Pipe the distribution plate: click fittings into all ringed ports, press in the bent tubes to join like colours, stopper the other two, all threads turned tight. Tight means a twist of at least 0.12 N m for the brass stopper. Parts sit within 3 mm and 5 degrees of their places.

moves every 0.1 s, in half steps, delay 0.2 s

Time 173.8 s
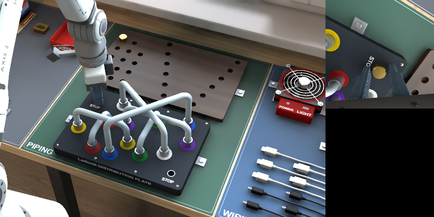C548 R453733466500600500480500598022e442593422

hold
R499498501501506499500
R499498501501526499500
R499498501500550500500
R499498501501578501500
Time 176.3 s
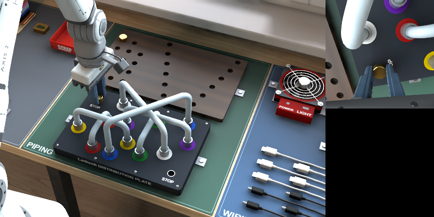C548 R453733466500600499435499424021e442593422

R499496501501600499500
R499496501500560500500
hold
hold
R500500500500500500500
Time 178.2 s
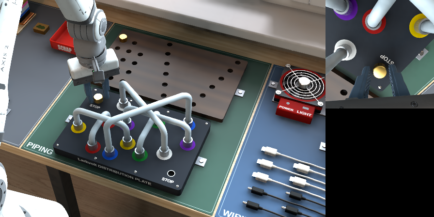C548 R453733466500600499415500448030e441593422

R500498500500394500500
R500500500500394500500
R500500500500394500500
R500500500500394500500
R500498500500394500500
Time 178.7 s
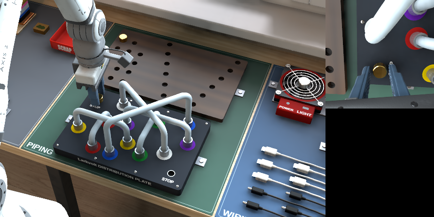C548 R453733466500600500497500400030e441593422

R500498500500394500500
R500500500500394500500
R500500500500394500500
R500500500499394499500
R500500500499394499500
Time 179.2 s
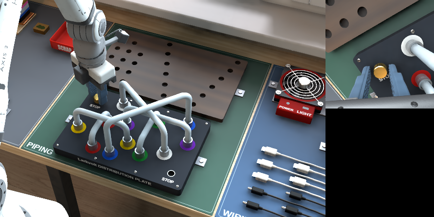C548 R453733466500600500582500443030e442593422

R500500500500394500500
R501500499500394500500
R501498499500394500500
R500500500500394500500
R500500500500394500500
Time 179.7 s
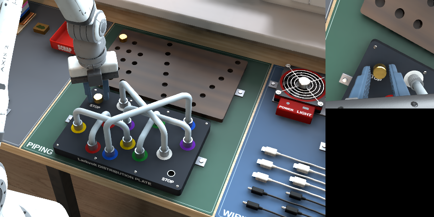C548 R453733466500600500592500539030e442593422

R499500499500392500500
R500498500500394500500
R500498500500394500500
R500500500501404499500
R500500500501428499500
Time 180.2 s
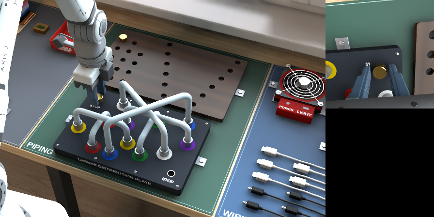C548 R453733466499600500517500598030e442593422

R500500500500456500500
R500500500500480500500
hold
hold
R500498500500502500470
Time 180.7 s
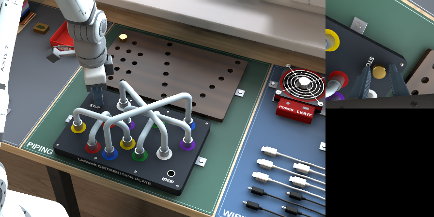C548 R453733466500600500480500598030e442593422

hold
hold
hold
R500500500500502500500
R500500500500520500500
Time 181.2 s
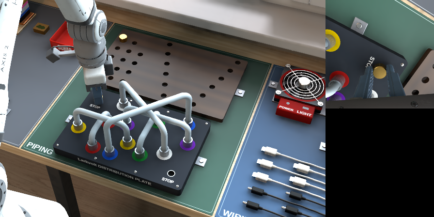C548 R453733466500600500480500598021e442593422

R500500500500546500500
R500500500500574500500
R500500500500596500500
R500500500500606500500
R500500500500608500500
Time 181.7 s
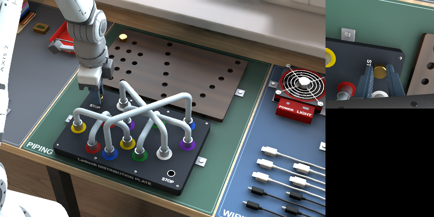C548 R453733466500600500532500595021e442593422

R500500500500608500500
R500500500500608500500
R500500500500610500500
R500500500501610501500
R500500500501608501500
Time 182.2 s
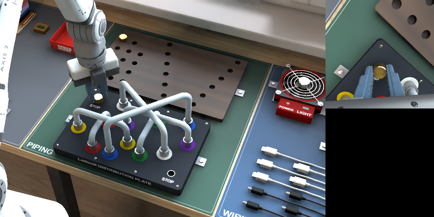C548 R453733466500600500597500522021e441593422

R500500500500608500500
R500500500500610500500
R500500500501610501500
R500500500501608501500
R499498501500608500500
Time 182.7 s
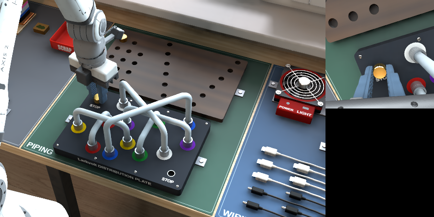C548 R453733466500600500570500428021e442593422

R499498501500610500500
R499498501501610501500
R499498501501608501500
R499498501500608500500
R499498501501610499500
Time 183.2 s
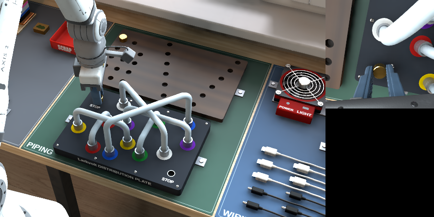C548 R453733466500600499476499403021e442593422

R499498501503610500500
R499498501501608501500
R499498501503604500500
R499498501501568499500
R499498501500526500500
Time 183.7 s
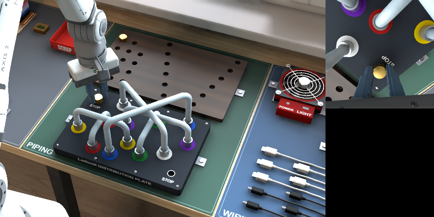C548 R453733466500600500405500469021e442593422

hold
hold
R499498501500500500510
R499498501500500500509
hold
hold
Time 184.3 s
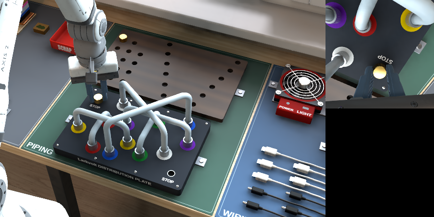C548 R453733466500600499402500481022e442593423

hold
hold
R500500500500492500500
R500502500500478500500
R500502500500454500500
R500500500500422500500
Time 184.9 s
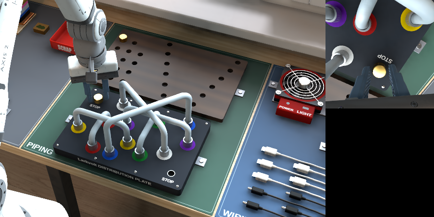C548 R453733466500600499403500476030e441593423

R501498499500400500500
R501500499500392500500
R500500500500390500500
R499500499500390500500
R499498499500392500500
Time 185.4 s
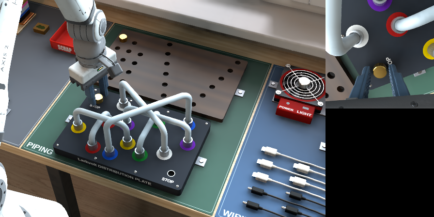C548 R453733466500600500451500413030e441593423

R500500500500392500500
R500500500500390500500
R500500500500390500500
R500498500500392500500
R500500500500392500500
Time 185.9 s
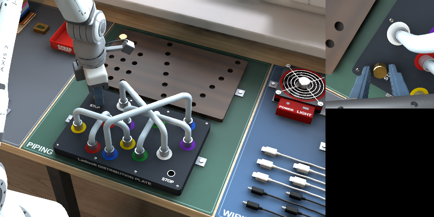C548 R453733466500600500549500413030e441593422

R500500500500390500500
R500500500499390499500
R500498500499392499500
R500500500500392500500
R501500499500390500500
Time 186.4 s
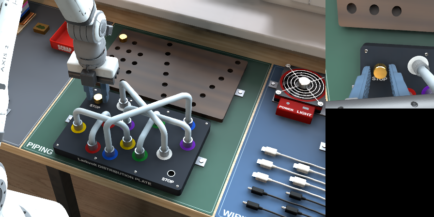C548 R453733466500600500600500497030e441593423

R501500499500390500500
R500498500500392500500
R500498500500392500500
R500500500500390500500
R500500500500390500500
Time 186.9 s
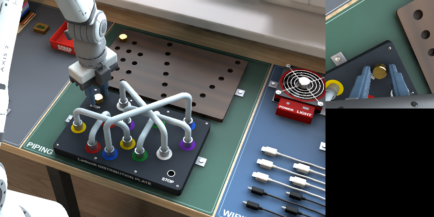C548 R453733466500600500555500584030e442593422

R500500500500392500500
R499500499501392499500
R499500499501402499500
R500498500500426500500
R501498501500456500500
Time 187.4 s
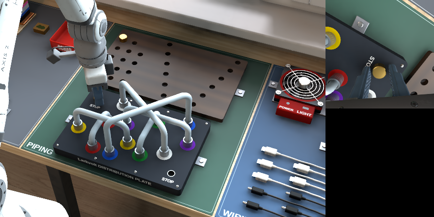C548 R453733466500600500458500591030e442593422

R500500500500482500500
hold
R500500500500500500500
R500500500500500500470
hold
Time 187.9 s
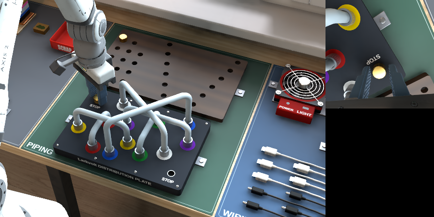C548 R453733466500600500434500575030e442593422

hold
hold
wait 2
R499500501500502500500
R499500501500520500500
R499500501500546500500
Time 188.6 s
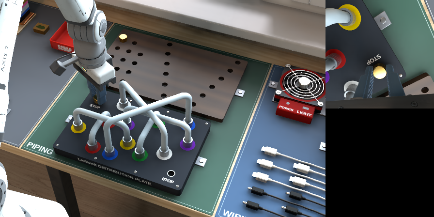C548 R453733466500600500434500575021e442593423

R499500501500572500500
R499500501500592500500
R499500501500602500500
R499498501501604501500
R499498501501604501500
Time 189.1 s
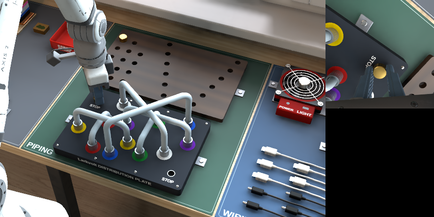C548 R453733466500600500487500599021e442593423

R499498501500604500500
R499498501500604500500
R499498501501604501500
R499498501501604501500
R499498501500604500500
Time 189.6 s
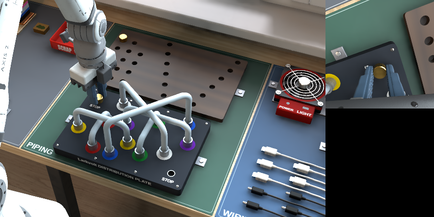C548 R453734466500600500575500567021e442593423

R499498501500602500500
R499498501501602501500
R499498501503604500500
R499498501500604500500
R499498501500602500500
